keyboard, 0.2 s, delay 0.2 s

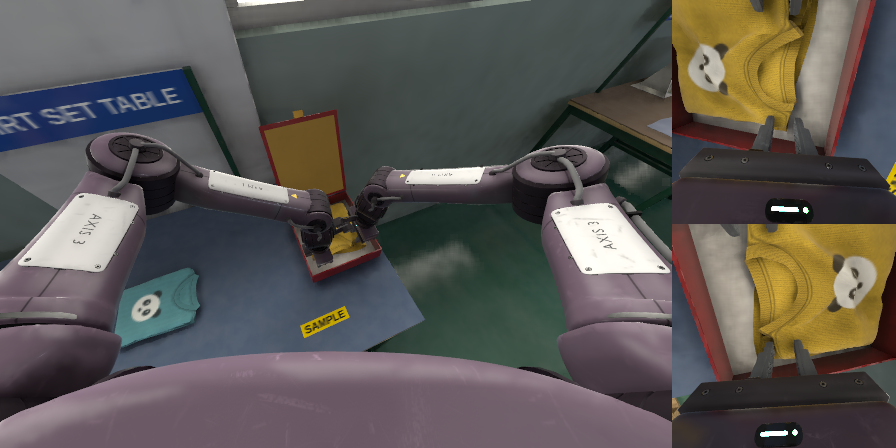R 68 651 416, -13 98 18, -38 -22 90, 28. L -54 648 342, -4 97 24, 37 24 -90, 27. Base. Head 0 54. Camera 693, 0 82 58, 100 0 0

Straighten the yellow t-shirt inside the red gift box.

R> x10 L> x27
